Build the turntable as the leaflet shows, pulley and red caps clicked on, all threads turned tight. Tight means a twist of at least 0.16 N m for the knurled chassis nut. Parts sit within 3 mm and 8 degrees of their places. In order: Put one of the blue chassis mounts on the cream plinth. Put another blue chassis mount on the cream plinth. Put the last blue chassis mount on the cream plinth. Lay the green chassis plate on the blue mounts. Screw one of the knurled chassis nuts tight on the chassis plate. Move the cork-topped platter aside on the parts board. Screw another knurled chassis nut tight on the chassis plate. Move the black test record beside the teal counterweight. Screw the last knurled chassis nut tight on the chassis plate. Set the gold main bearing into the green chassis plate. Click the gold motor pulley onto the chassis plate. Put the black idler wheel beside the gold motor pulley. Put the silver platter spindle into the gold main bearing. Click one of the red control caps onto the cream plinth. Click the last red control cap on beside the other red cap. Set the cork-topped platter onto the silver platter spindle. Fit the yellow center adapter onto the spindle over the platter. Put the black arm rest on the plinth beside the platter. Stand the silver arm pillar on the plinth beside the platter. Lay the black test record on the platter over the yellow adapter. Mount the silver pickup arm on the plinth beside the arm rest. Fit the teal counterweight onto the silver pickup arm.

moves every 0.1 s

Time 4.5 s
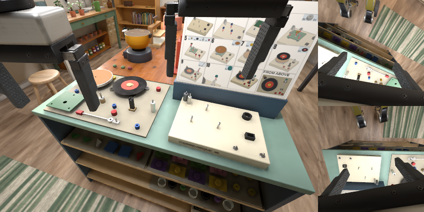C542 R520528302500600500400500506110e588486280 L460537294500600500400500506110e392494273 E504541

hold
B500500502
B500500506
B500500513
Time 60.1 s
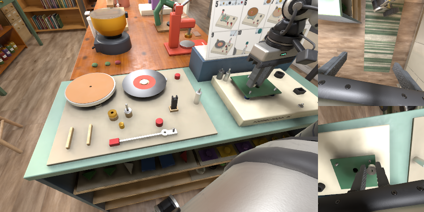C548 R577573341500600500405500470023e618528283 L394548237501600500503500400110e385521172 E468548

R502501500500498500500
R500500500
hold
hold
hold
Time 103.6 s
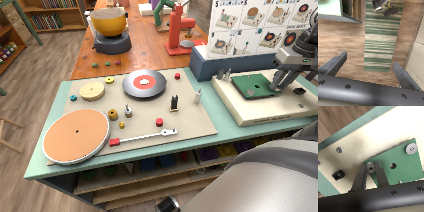C548 R601580345500600500400500507021e620530276 L394547237500600500504500400110e386520171 E468548

R500503500500504501500
R500502500500524500500
R500501500500545500500e500502499
R500501500500554500500
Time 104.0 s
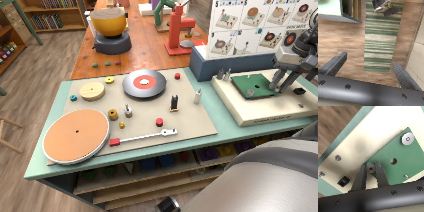C548 R601580345500600500409500541021e620530275 L394547237500600500504500400110e386520171 E468548

R500501500500556500500e500501500
R500501500500556500500
R500501500500557500500e500502499
R500501500500557500500
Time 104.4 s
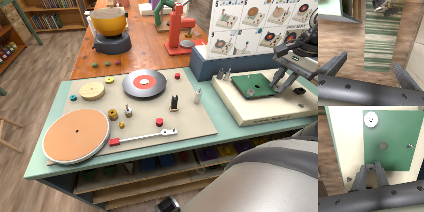C548 R601580345500600500471500596021e620531275 L394547237500600500504500400110e386520171 E468548

R500501500500556500500e500503499 L500500500
R500501500500556500500
R500501500500556500500
R500501500500556500500e500500500
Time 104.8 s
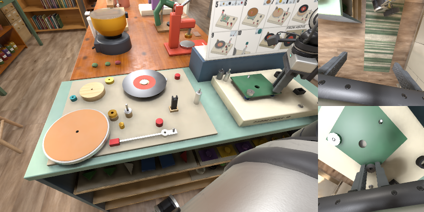C548 R601581345500600500553500585021e620531275 L394548237500600500504500400110e386521171 E468548

R500501500500557500500
R500501500500557500500e500503499
R500501500500556500500
R500501500500556500500
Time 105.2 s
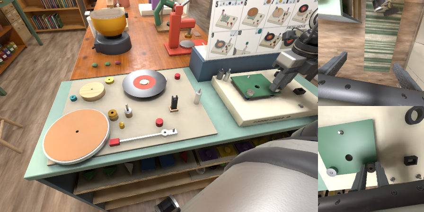C548 R601580345500600500599500515021e620531275 L394547237500600500504500400110e386520171 E468548

R500501500500556500500e500503499
R500501500500556500500
R500501500500557500500
R500501500500557500500e500500500
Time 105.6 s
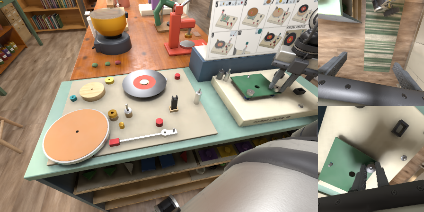C548 R601581345500600500576500435021e620531275 L394548237500600500504500400110e386521171 E468548

R500501500500556500500
R500501500500556500500e500503499
R500501500500556500500
R500501500500556500500
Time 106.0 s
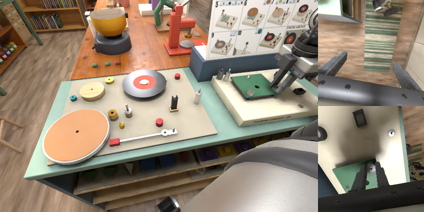C548 R601581345500600500501500400021e620532275 L394548237500600500504500400110e386521171 E468548

R500501500500557500500e500501500
R500501500500557500500
R500501500500552500500e500504499
R500501500500532500500
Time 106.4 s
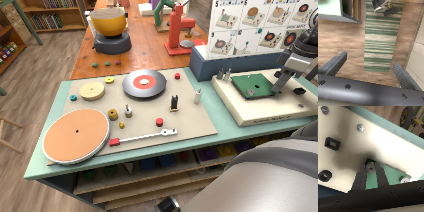C548 R601580345500600500427500432021e620532276 L394547237500600500504500400110e386520171 E468548

R500501500500512500500
hold
hold
R500501500500499500510
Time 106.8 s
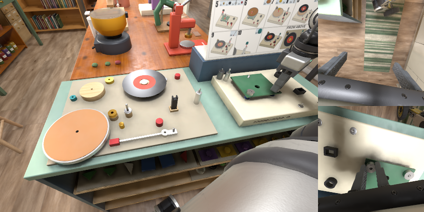C548 R601580345500600500420500440021e620533276 L394547237500600500504500400110e386520171 E468548

R500501500500496500508
R500500500500476500500
R500500500500453500500
R500500500500444500500e500499500
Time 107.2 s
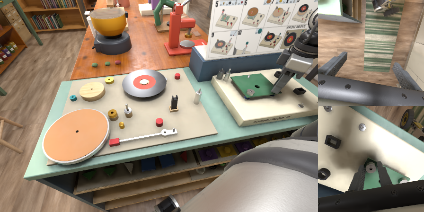C548 R601581345500600500446500416029e620531276 L394547237500600500504500400110e386520171 E468548

R500500500500443500500
R500500500500442500500e500502499
R500499500500442500500
R500500500500443500500
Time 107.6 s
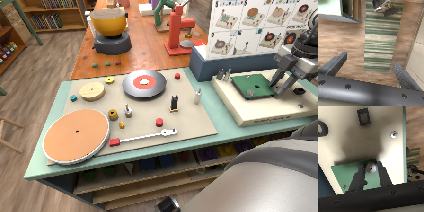C548 R601581345500600500531500405029e620532275 L394547237500600500504500400110e386521171 E468548

R500500500500443500500e500500500
R500500500500443500500
R500500500500443500500e500500500
R500500500500443500500
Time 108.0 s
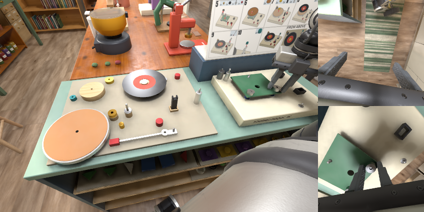C548 R601581345500600500592500462029e620531275 L394547237500600500504500400110e386520171 E468548

R500500500500442500500e500502499
R500500500500442500500
R500500500500443500500
R500500500500443500500e500499500
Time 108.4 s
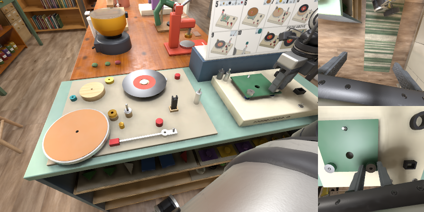C548 R601581345500600500589500546029e620531275 L394547237500600500504500400110e386520171 E468548

R500500500500443500500
R500500500500443500500e500502499
R500499500500443500500
R500500500500442500500
